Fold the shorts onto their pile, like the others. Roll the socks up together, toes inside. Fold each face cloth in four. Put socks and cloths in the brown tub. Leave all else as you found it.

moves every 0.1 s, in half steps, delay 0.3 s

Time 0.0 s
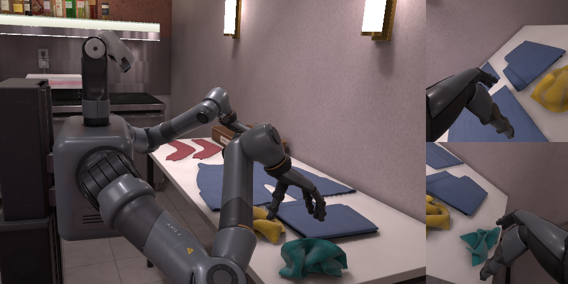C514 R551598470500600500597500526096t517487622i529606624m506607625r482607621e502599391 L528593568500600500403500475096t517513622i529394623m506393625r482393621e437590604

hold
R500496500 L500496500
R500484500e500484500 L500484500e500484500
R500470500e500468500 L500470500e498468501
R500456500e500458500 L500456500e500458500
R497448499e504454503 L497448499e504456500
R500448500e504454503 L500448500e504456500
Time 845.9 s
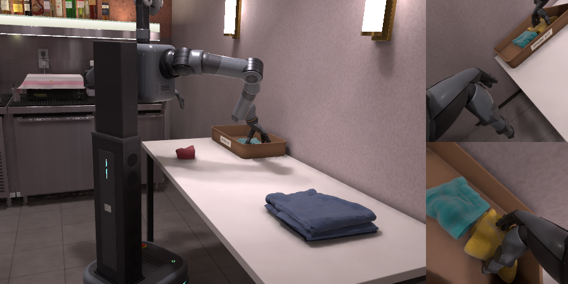C514 R561629747487599494591515538091t516495624i529602624m506602625r482602621e542525666 L443592817500600500405500470096t517513622i529394623m506393625r482393621e335554783

Ri500498500m500497500r500498500
Ri500498500r500498500
Ri500498500
Ri500498500m500498501
Rr500499500
hold
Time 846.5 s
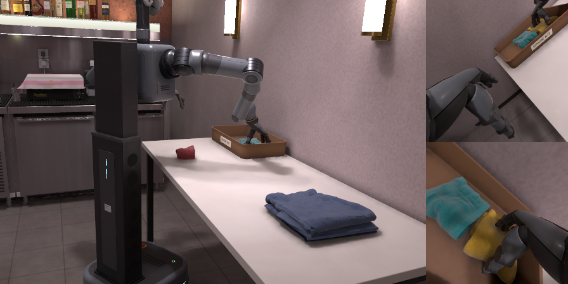C514 R562629747487599494591515538088t516495624i528599625m506599624r483599621e542525666 L443592817500600500405500470096t517513622i529394623m506393625r482393621e335554783

Ri500498501
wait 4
Ri500499500
Rr500500501
hold
hold
Ri500499500
hold
hold
Rr500501500
Rr500501499
Rm500500499
hold
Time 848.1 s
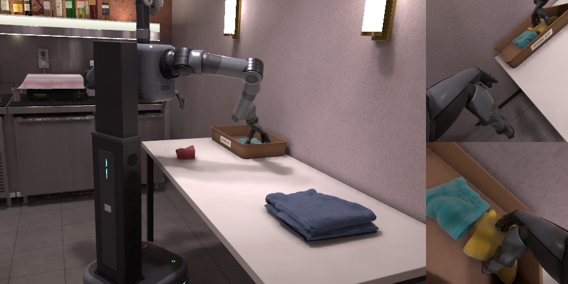C514 R562629747487599494591515538087t516495624i528598625m506599625r483598622e542525666 L443592817500600500405500470096t517513622i529394623m506393625r482393621e335554783

hold
R499504498
Rm500500501
R499502498
R499494498
R499486498
R500478500
R500470500m500499500r500499500
R498464496503500496500e501478488
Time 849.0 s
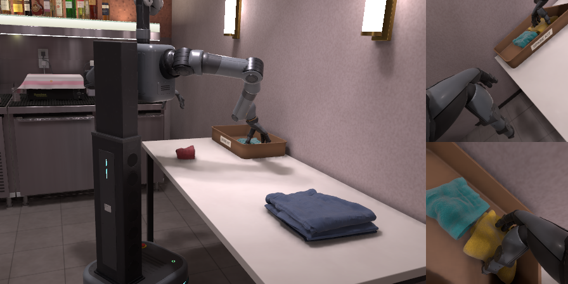C514 R561628747486599494591515538088t516495624i528598625m506599625r483599621e542525665 L444592817500600500405500470096t517513622i529394623m506393625r482393621e335554783

R497462490504502491500m500500499r500498500e498476479
R495458480505502488500m500499500r500500501e496476466
R492452471505500488500e493470459
R488448463505500488500t500501500e489470452
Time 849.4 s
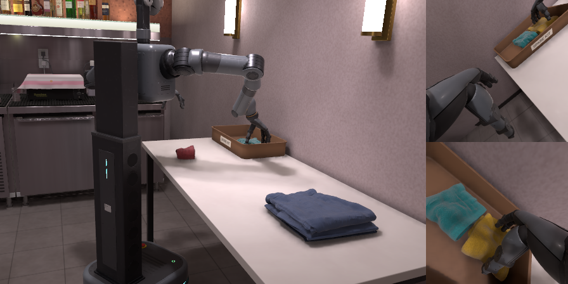C514 R561621746488599495592513538087t516495624i528598625m506598625r483599621e542521663 L444592817500600500405500470096t517513622i529394623m506393625r482393621e335554783

R487448462504500489500r500499500
R492468475501500493500
R498490492501500497500
hold
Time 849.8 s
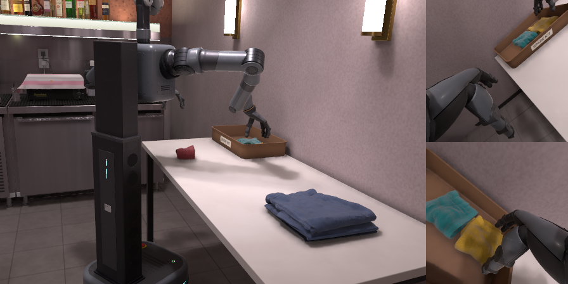C514 R560612741496600499593504538086t516495624i528597625m506598625r483599621e540515654 L444592817500600500405500470096t517513622i529394623m506393625r482393621e335553783

hold
hold
hold
R497498499
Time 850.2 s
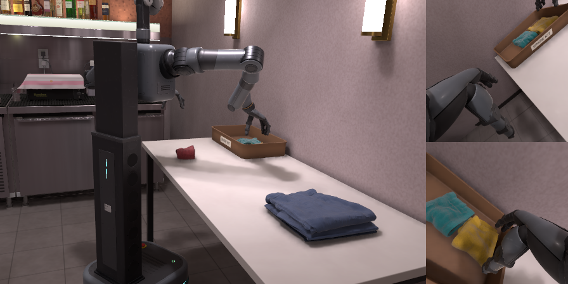C514 R559608738499600500593500538086t517496624i528597625m506598625r483598621e539513650 L444592817500600500405500470096t517513622i529394623m506393625r482393621e335553783

R498498501
hold
hold
hold
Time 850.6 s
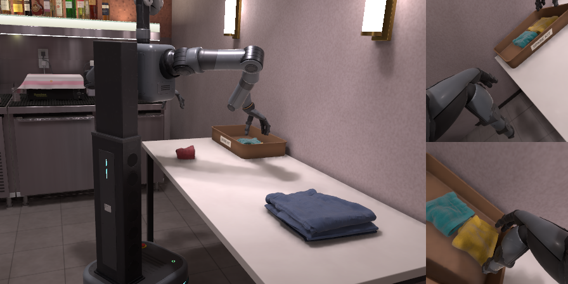C514 R559608738499600500593501538086t517496624i528597625m506598625r483598621e539513650 L444592817500600500405500470096t517513622i529394623m506393625r482393621e335553783

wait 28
R490510507498500505500t500501500r500498500
R479522515496500509500t500507501i500496501m500498500r500495500
R476528519496500509500t500502500i500498500r500499500
R479528517496500509500t500504500i500496500m500495500r500496500
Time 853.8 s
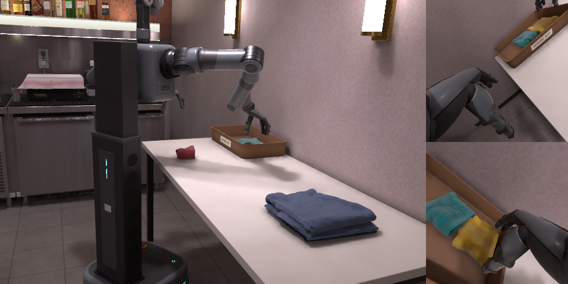C514 R559608738499600500593501538086t517496624i528597625m506598625r483598621e539513650 L444592817500600500405500470096t517513622i529394623m506393625r482393621e335553783

R486528512496500511500m500495500r500496500
R489526510496500511500t500503500i500497500m500495500
R494526505t500503500i500497500m500496500r500497500
R497526504499500503500t500503500i500496500m500496500r500497500
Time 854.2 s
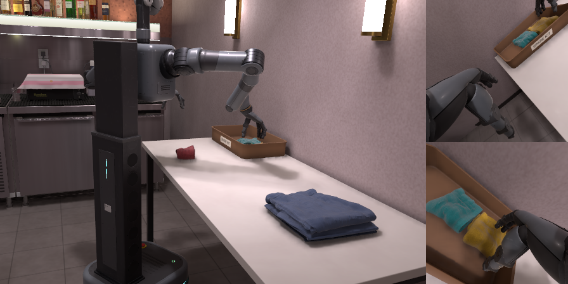C514 R555612741493600497592507537080t517500624i528595625m506596625r483595621e540516655 L444592817500600500405500470096t517513622i529394623m506393625r482393621e335553783

R500528500t500503500
R500526500t500501500i500499500m500499500r500497500
R500526500t500510500i500495500m500497500
R501526502t500503500i500497500m500498500r500498500
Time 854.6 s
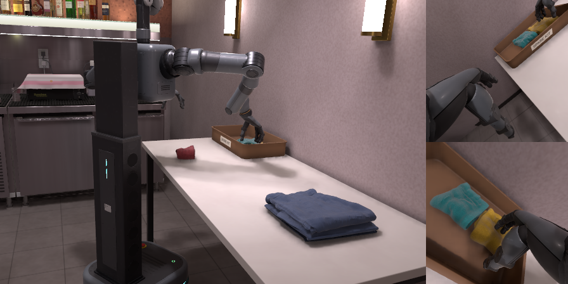C514 R553619743487599495592514537071t517503624i528591625m506590625r484590621e541519659 L444592817500600500405500470096t517513622i529394623m506393625r482393621e335553783

R501526502t500499500i500501500m500499500r500498500e501510511
R501522502t500505500i500497500m500496500r501494500e501508511
R503512501t500499500i500499500m500499500r500499500e500506504
Rr500501500e500502500
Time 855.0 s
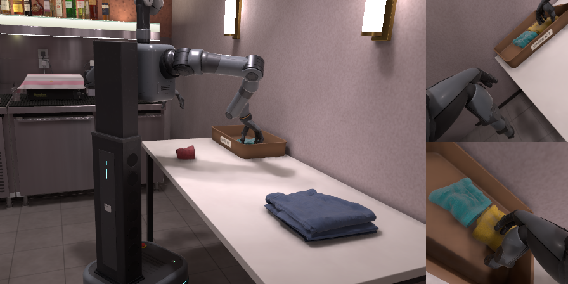C514 R553625743487599495592514537061t517509624i527586625m506587625r484587621e541522661 L444592817500600500405500470096t517513622i529394623m506393625r482393621e335553783

Rm500502500
hold
hold
R500502500
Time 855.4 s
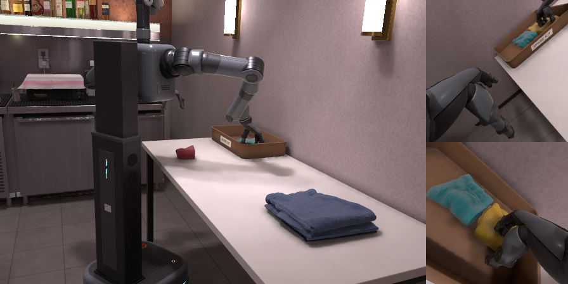C514 R553628743487599495592514537060t517509624i527585625m506585625r484585621e541524662 L444592817500600500405500470096t517513622i529394623m506393625r482393621e335554783

Ri500500499m500501500
hold
hold
R497504499
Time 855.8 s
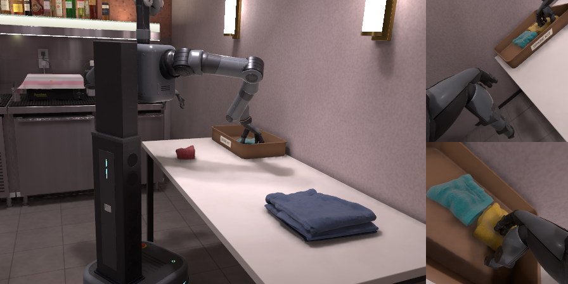C514 R553628743487599495592514537062t517507624i527586625m506586625r484586621e541524662 L444592817500600500405500470096t517513622i529394623m506393625r482393621e335554783

Rm500501500
R500504500
R500504500
R500504500i500500501
R500504500
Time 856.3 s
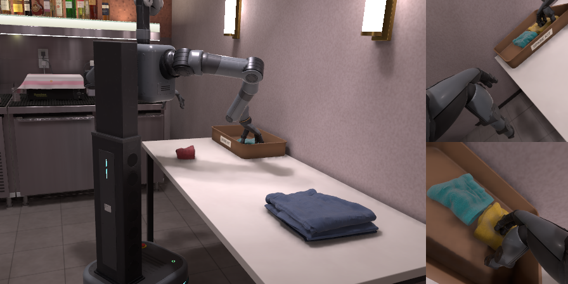C514 R553629743487599495592514537063t517507624i527586624m506586624r484586621e541524662 L444592817500600500405500470096t517513622i529394623m506393625r482393621e335554783

hold
hold
hold
hold
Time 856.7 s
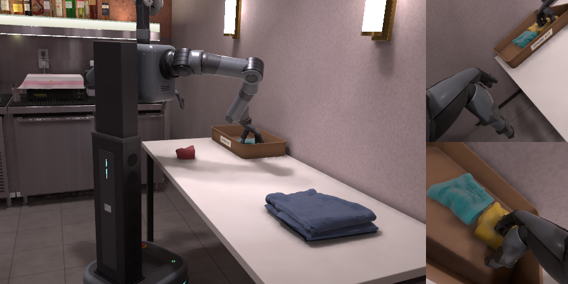C514 R553629743487599495592514537062t517507624i527586625m506586624r484586621e541524662 L443592817500600500405500470096t517513622i529394623m506393625r482393621e335554783

hold
R500492500
R500482500
R500476500m500501501
R502472499t500497500i500502500m500503501r500503500
R500468496501500497500m500502500
R501464493502498495500t500496500i500504500m500503500r500504500
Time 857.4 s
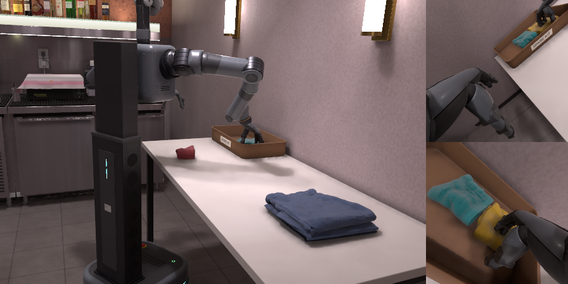C514 R553627743487599495592514537063t517507624i527586625m506586624r484586621e541523662 L444592817500600500405500470096t517513622i529394623m506393625r482393621e335554783

R503458487503498492500t500496500i500504500m500503500r500504500
R505456479503498492500t500496500i500504500m500504500r500504500
R508452471504498491500t500495500i500505500m500505500r500505500
R508448467504496491500i500504500
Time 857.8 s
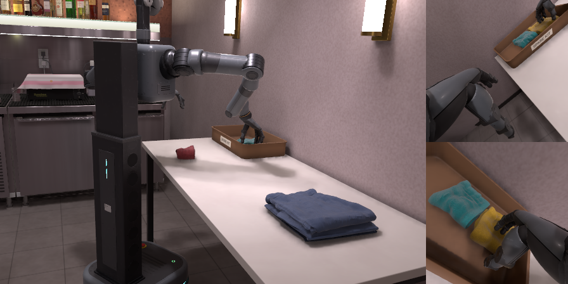C514 R553620742489599496592512538068t517505624i527588625m506589625r484589621e541520658 L444592817500600500405500470096t517513622i529394623m506393625r482393621e335554783

R510444462503496492500t500495500i501506500m500505500r500505500
R510446462504498494500
R505468475
R503490492499500498500
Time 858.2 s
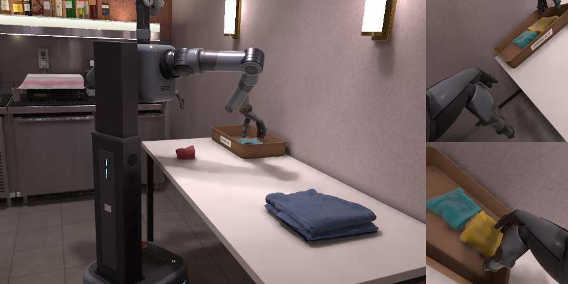C514 R555610737496600499592504540078t516499624i528594625m506594625r483594621e539514649 L444592817500600500405500470096t517513622i529394623m506393625r482393621e335554783

hold
hold
R500500500
hold
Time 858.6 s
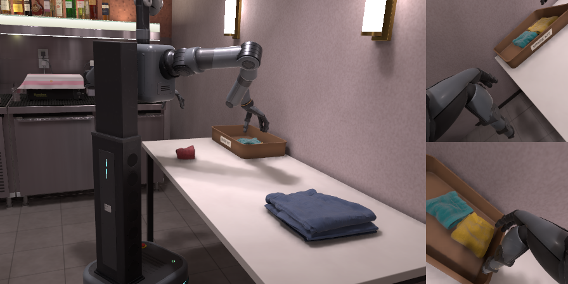C514 R556602731499600500591501541086t516496624i528598625m506597625r483597621e535509642 L443592817500600500405500470096t517513622i529394623m506393625r482393621e335554783

hold
hold
hold
hold
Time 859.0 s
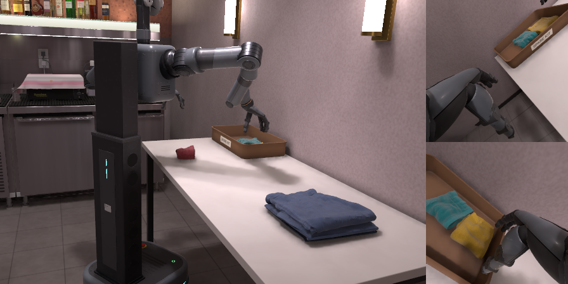C514 R556603731500600499591500541086t516496624i528598625m506597625r483597621e536509642 L444592817500600500405500470096t517513622i529394623m506393625r482393621e335554783

hold
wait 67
L512502467500514500500
L526504436500528500500
L530506422500534500500
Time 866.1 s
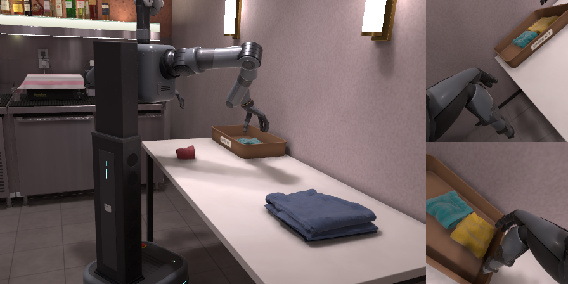C514 R556603731500600499591501541086t516496624i528598625m506597625r483597621e536509642 L444592817500600500405500470096t517513622i529394623m506393625r482393621e335554783

L528508423500536500500
L528508426500536500500
L528508426500534500500
L526510427498534501500
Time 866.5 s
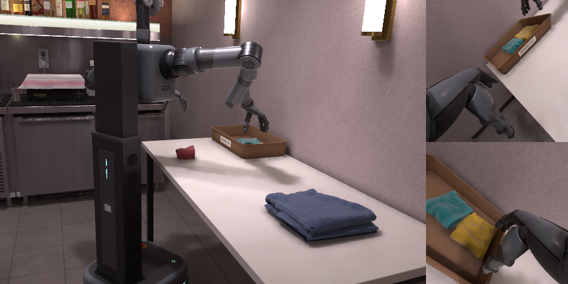C514 R556603731500600499591500541086t516496624i528598625m506597625r483597621e536509642 L448593806500600500401500486096t517513622i529394623m506393625r482393621e337555784

L524510427498534501500
L524512427499534498500
L524512427499534498500
L522512428500534500500
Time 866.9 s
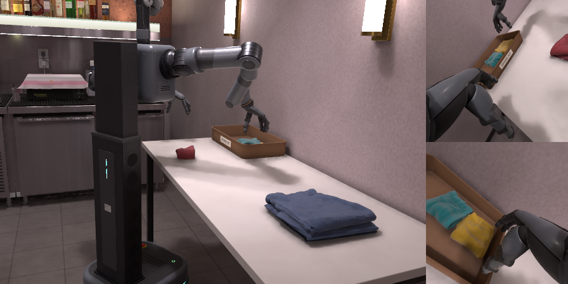C514 R556603731500600499591500541086t516496624i528598625m506597625r483597621e536509642 L453595792500600501400500509096t517513622i529394623m506393625r482393621e342557786

L519514430498534501500
L518516428498534501500
L515518428500534500500
L512518427500534500500
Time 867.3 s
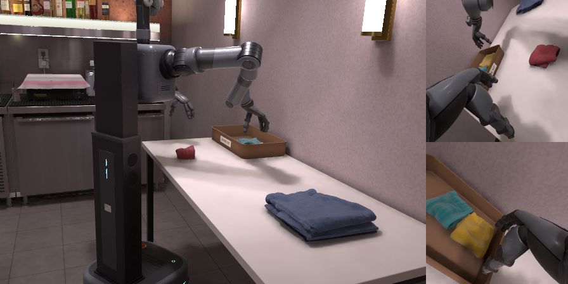C514 R556603731500600499591500541086t516496624i528598625m506597625r483597621e536509642 L459598774500600501407500538096t517513622i529394623m506393625r482393621e349560788

L511518429500534500500
L510520430501534502500
L508522431501532502500
L509522433500534500500
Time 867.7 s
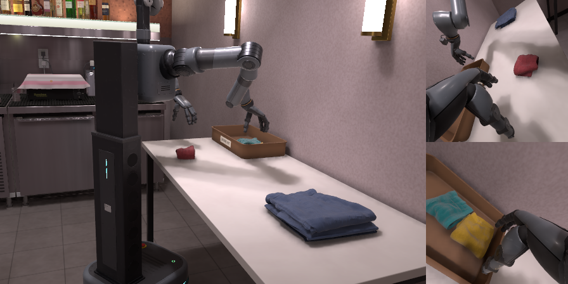C514 R556603731500600499591501541086t516496624i528598625m506597625r483597621e536509642 L462601760500600501418499558096t517513622i529394623m506393625r482393621e357565789

L509520437500534500500
L510518439498530501500
L511518441498528501500
L510520444500526500500
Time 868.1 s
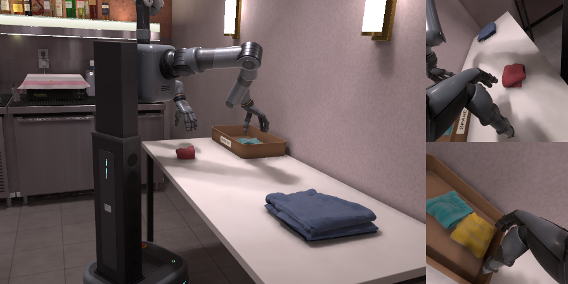C514 R556603731500600499591500541086t516496624i528598625m506597625r483597621e536509642 L464606743499600502438498579096t517513622i529394623m506393625r482393621e367568789

L511520445500524500500
L510518448500522500500
L510518448500522500500e542516481
L511520450502522499500
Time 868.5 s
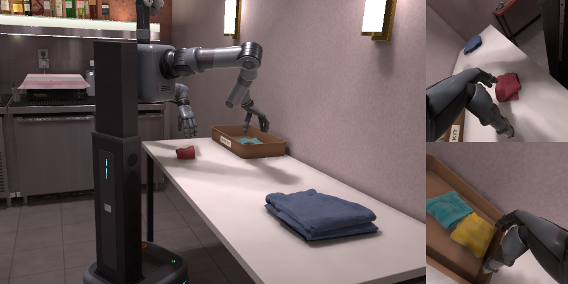C514 R556603731500600499591500541086t516496624i528598625m506597625r483597621e536509642 L466611730499600502457498590096t517513622i529394623m506393625r482393621e378571788

L510520453502522499500
L509518455500524500500
L509518460500522500500
L505512475500512500500
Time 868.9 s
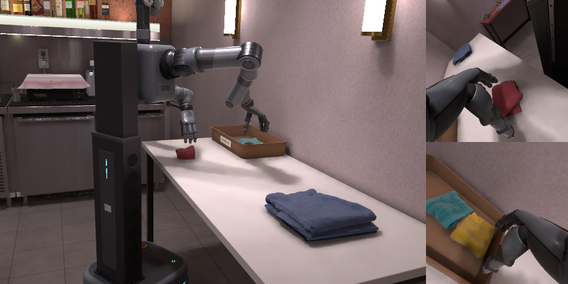C514 R556603731500600499591500541086t516496624i528598625m506597625r483597621e536509642 L468615719499600503473497596096t517513622i529394623m506393625r482393621e388574784

hold
hold
hold
hold
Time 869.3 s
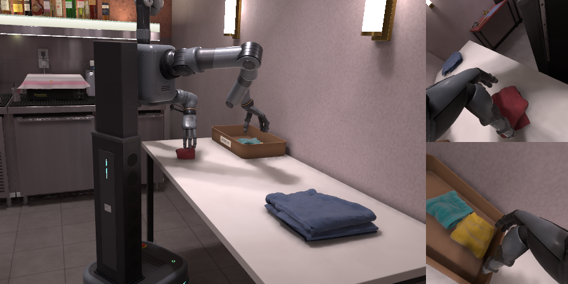C514 R556603731500600499591501541086t516496624i528598625m506597625r483597621e536509642 L470618711499600504487496599096t517513622i529394623m506393625r482393621e396575782

hold
hold
hold
hold
hold
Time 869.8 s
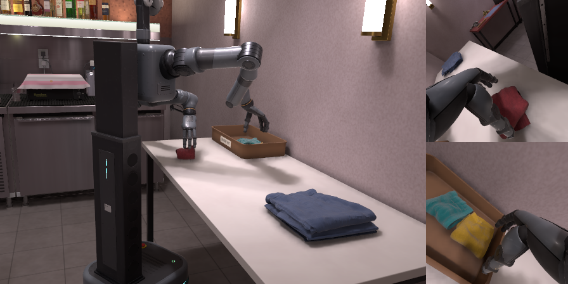C514 R556603731500600499591501541086t516496624i528598625m506597625r483597621e536509642 L470619711499600504487496599096t517513622i529394623m506393625r482393621e396575782

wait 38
L500504500
L500508500
L500510500
L500512500
L500512500
L500512500502500499500
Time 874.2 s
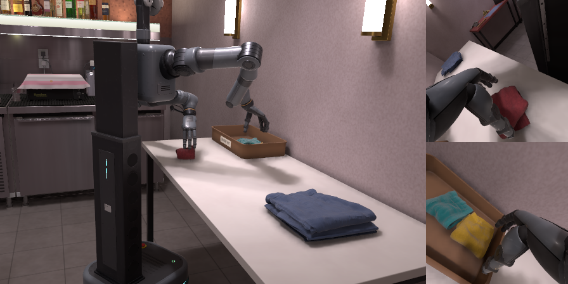C514 R556603731500600499591501541086t516496624i528598625m506597625r483597621e536509642 L470619711499600504487496599096t517513622i529394623m506393625r482393621e396576781

L499512498
L499512498
L500510500
L500510500
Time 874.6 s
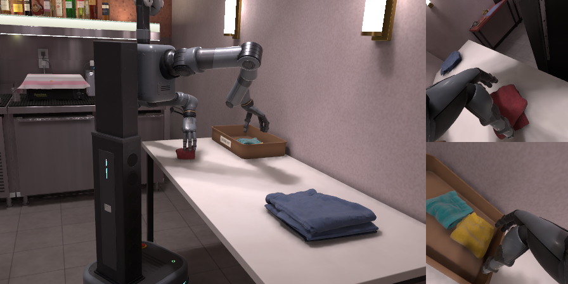C514 R556603731500600499591501541086t516496624i528598625m506597625r483597621e536509642 L470622711500600504487496599096t517513622i529394623m506393625r482393621e395576781

L500512500501500502500
L500512500
L500510500502500499500
L500510500
